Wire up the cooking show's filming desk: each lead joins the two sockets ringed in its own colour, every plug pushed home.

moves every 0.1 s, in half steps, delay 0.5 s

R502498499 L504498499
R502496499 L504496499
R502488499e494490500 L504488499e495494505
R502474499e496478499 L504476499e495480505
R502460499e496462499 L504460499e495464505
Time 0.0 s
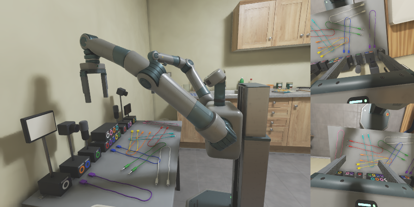C512 R499542540500600500473500404128e571495581 L427533434500600500473500404128e498507409

R504446499e496452499 L504446499e494456510
R504434499e493446498 L504432501e492452519
R504428499e493442498 L502428501e492448519
R502428501e493440498 L502430501e493444514
R502434501e495438497 L502434499e494444510
R502434499e495438497 L504434499e495442505
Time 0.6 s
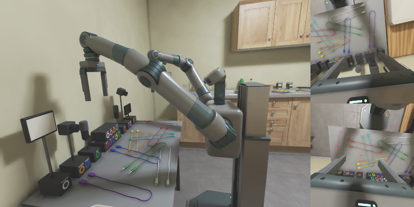C512 R499538540500600500473500404128e571490580 L427530434500600500473500404128e498502409

R502436499e495438497 L504436499e495442505
R502436499e494440500 L504436499e495442505
R502438499e494440500 L502438499e493444506
R502436499e494440500 L502434499e495442505
R504436499e496440499 L502436499e493444506
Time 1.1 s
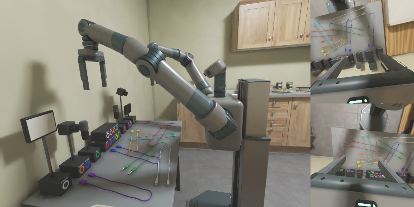C512 R499525540500600500473500404128e571478580 L427516434500600500473500404128e498490411

R504434499e496438499 L504434499e495442505
R504432499e496438499 L504434499e496442507
R502432499e495438497 L504434499e496442507
R502434499e493438498 L504434499e496442507
R502438499e494440500 L504436499e494444508
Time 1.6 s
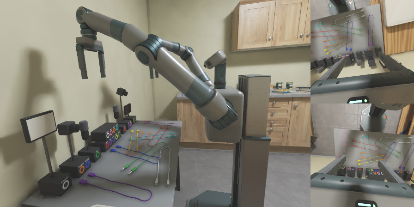C512 R499513540500600500473500404128e571466580 L427504434500600500473500404128e498478411

R502444499e494442502 L504444499e494444500
R504454499e495448503 L504454499e496448493
R504468499e497462503 L504468499e497464495
L504482499
hold
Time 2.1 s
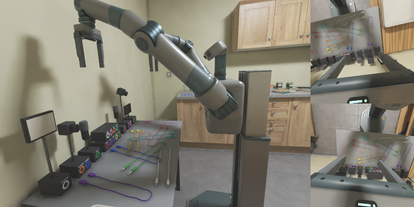C512 R499500540500600500473500404128e571453580 L427492434500600500473500404128e498465411

hold
hold
hold
hold
hold
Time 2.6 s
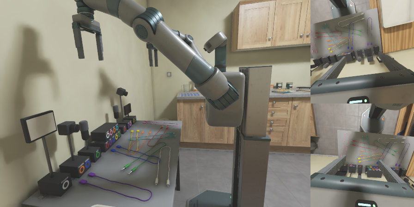C512 R500493539500600500473500404128e571446581 L427485434500600500473500404128e498458409

L502504499
R502498501 L500514500498500499500
L496530501495498497500
L493546504493498496500
L491564504492498494500e476526494
R502498499 L489580505490498494500e472532487
L489594507488498495500e468538481
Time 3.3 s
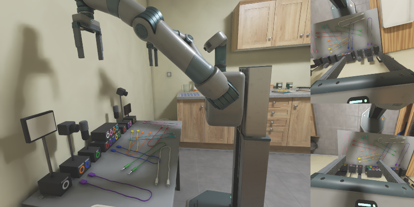C512 R500493539500600500473500404128e571446581 L427485434500600500473500404128e498458408

L490606509486498495500e466542482
L493618512484500496500e462548481
L496628516484502496500e461552477
L501636520485504498500e460556473
L506640523488506501500e461558469
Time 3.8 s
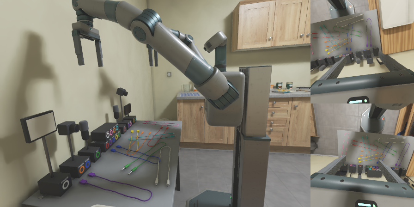C512 R499493540500600500473500404128e571446581 L425494435503600496474497404128e495460407

L513642527488508503500e462562466
L520640530491510506500e462566465
L528638536494512508500e464568464
L535632540499514511500e467570461
L543626545503514512500e470570458
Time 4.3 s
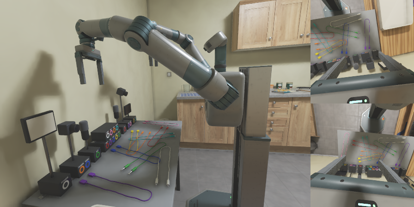C512 R499493540500600500473500404128e571446581 L423517437506599485474487404128e489469402

L552618548506516515500e472572458
L559606551510516516500e476570457
L564596554514516515500e481570458
L568584555518516514500e483568459
L570572554520516513500e487564458
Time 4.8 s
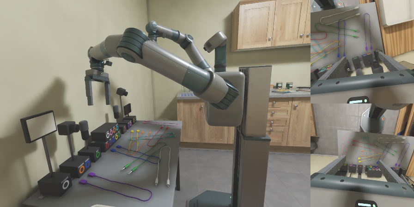C512 R499493540500600500473500404128e571446581 L427547444500598478467480408128e482483392

L571560552522516513500e490558461
L573548549524514512500e492556463
L572540545525514510500e495552464
L571530541523512508500e496548468
L565522537522510507500e498542469
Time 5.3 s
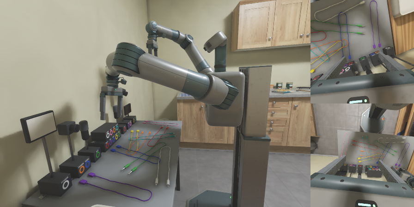C512 R499493540500600500473500404128e571446581 L438567454488598486460482410128e478495384

L558516532520510507500e499536480
L550512526518508504500e500530477
L541508520513506503500e498526486
L530504513509504502500e499516490
L520502507
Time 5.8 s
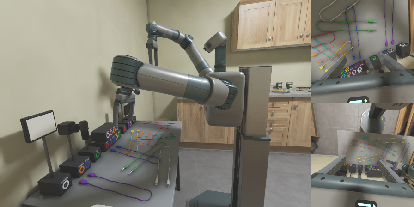C512 R499493539500600500473500404128e571446581 L451577463479598503452492412128e477505377

L511500503502502501500
hold
hold
hold
hold
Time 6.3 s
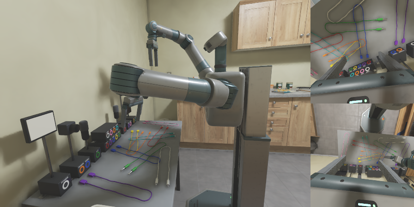C512 R499493539500600500473500404128e571446581 L459579468477596513449499414128e477509374

hold
L504496499
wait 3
R515524519501500502460 L475520507500500500460
R529552538501500504460 L443546513502500499460
R546586564502500506460e541550595 L406576520502500499460
R557610582503500510460e553568616 L383598527500500500460
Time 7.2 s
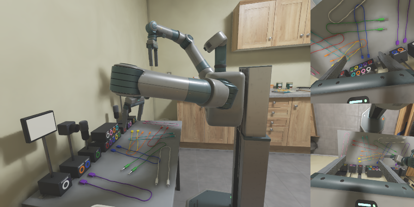C512 R499493539500600500473500404128e571446580 L460579468476596514448500415128e478509374

R564624593503500512462e559588629 L371610528501500502460
R567630596504500514500e562606633 L375616529501500502481
R569630596504500514500e568612625 L398610523
R568628594504500514500e575614613 L428594517
R568630592504500514500e574630609 L459562511
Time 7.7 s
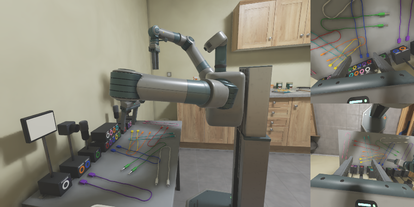C512 R504504547498600501473500404047e577452592 L449588470477596515448501415055e475515377

R568630592504500514500e578642601 L483532505
R568630594504500515500e586650591 L494510502
R567630596504500515500e596652576
R568630594505500513500
R568630592505500513500
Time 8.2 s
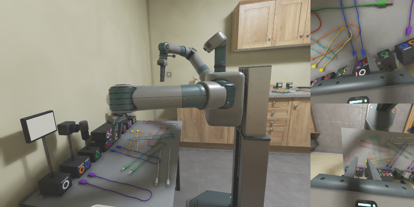C512 R517529566488599503473500404036e591473616 L430608475477596514448501415036e471527385

R565628590505500511500
R562624587505500511500
R555606575
R544584559
R528550536
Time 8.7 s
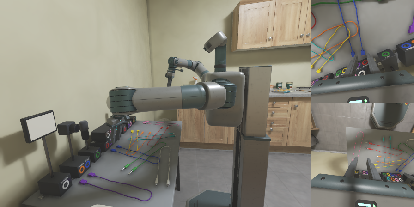C512 R529555585478597506473500404036e611503632 L429610475476596515448500415036e471528385

R515526517
hold
hold
hold
hold
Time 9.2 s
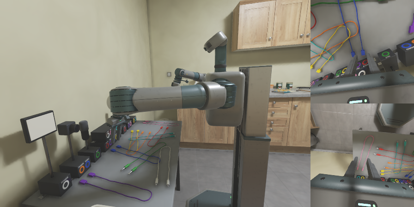C512 R539575599473596507473499404036e629531634 L429610475476596515448500415036e471528385

hold
hold
R503494495
hold
R503494495
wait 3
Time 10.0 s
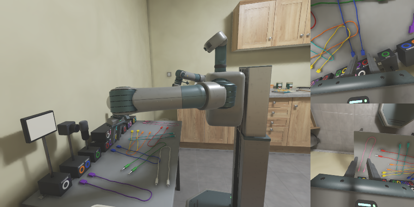C512 R540576600474596508473500404036e630532633 L429610475476596515448500415036e471528385

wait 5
L501498496
hold
hold
L490528501
L481556505500498500500
L477578508
L478578510
L484568508
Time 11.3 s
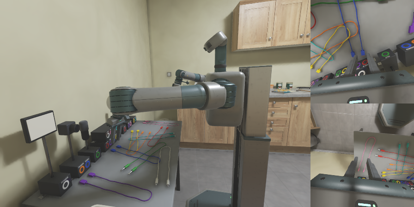C512 R540576600474596508473500404036e630532633 L429610475476596515448500415036e471528385

L487554507
L491540504
L495530503
hold
hold
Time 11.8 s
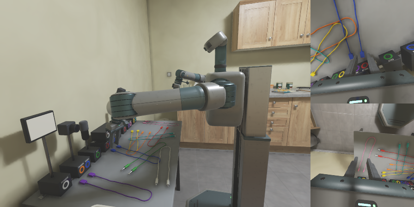C512 R540576600474596508473500404036e630532633 L425621476477596514449500414036e470536389

hold
hold
L501500498500500500464
hold
hold
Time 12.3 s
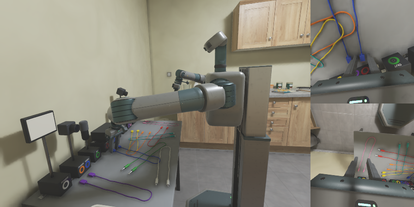C512 R540576600474596508473500404036e630532633 L424628478477596514449500414036e469539391

hold
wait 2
L501482498
L501450498
L499410490500496500500e499448488
L500374475500490500500e505424478
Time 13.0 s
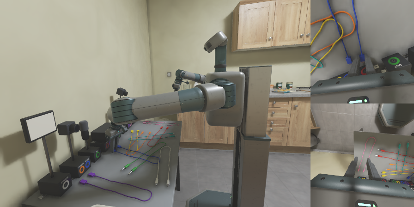C512 R540576600474596508473500404036e630532633 L424628477476596514449500414019e469539391

L497374443500482500500e513426453
L497398402500476500500
L495440363500472500500
L493480340500470500500
L491508331499470498500
L490526329499472498500
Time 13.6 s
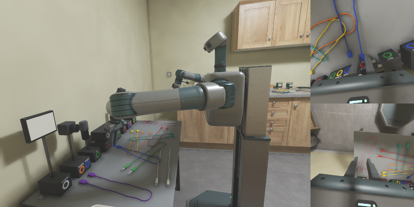C512 R540576600474596508473500404036e630532633 L423613475475596513452500412019e470530388

L482544344499474498500e546522407
L466566370500480500500e533528438
L452574411498486501500e512532476
L442572453
L450552484
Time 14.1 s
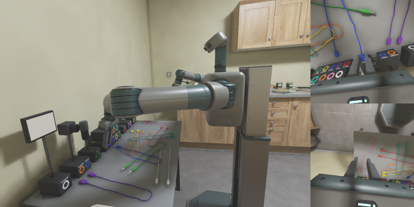C512 R540576600474596508473500404036e630532633 L422607446474596509470500405019e478527366

L468530498
L486512502501500502500
hold
hold
hold
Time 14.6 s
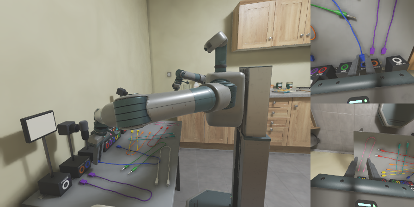C512 R540576600474596508473500404036e630532633 L413620429474596506479500402019e481533360

hold
hold
hold
hold
L502498499
hold
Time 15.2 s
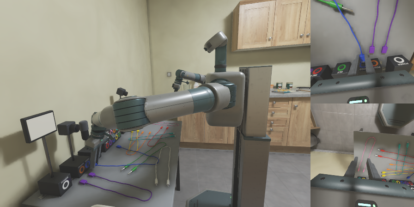C512 R540576600474596508473500404036e630532633 L411622429473596506479500402019e481534361

hold
L502498499
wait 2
L494498502
L485498504501500502500
L479498506
L475498507
L465498507
L457498509
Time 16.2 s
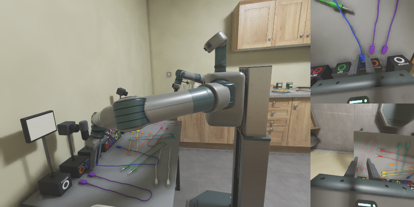C512 R540576600474596508473500404036e630532633 L411622430473596506479500402019e480534361

L459498509
hold
L480498503
L490498501
L498498499
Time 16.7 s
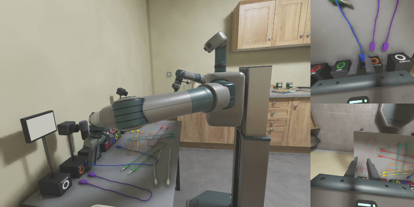C512 R540576600474596508473500404036e630532633 L407621431473596506479500402019e478535365

L502498499
L502498499
hold
hold
hold
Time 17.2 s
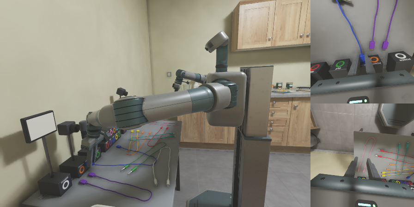C512 R540576600474596508473500404036e630532633 L406621431475597505479500402019e478535366

L501498502501500502517
hold
hold
hold
L505492497
